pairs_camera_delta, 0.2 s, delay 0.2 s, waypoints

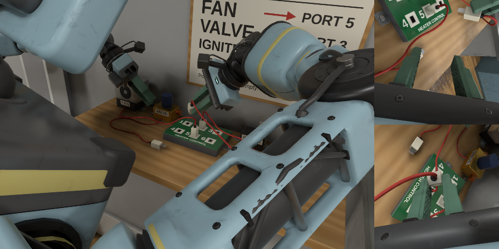R 22 -48 698, -60 47 65, -24 -88 40, 17. L -102 -69 733, 65 76 5, 22 -13 -97, 44. Base. Camera 433, 5 -87 -49

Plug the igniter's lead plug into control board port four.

R: position x=-18 y=-11 z=+42 rotation rx=-30.5 ry=+25.1 rz=+26.8 grip=-17 | L: position x=-19 y=+23 z=+5 rotation rx=+26.0 ry=+32.5 rz=-2.7 | base forward=+0 left=+0 turn_left=+0.0
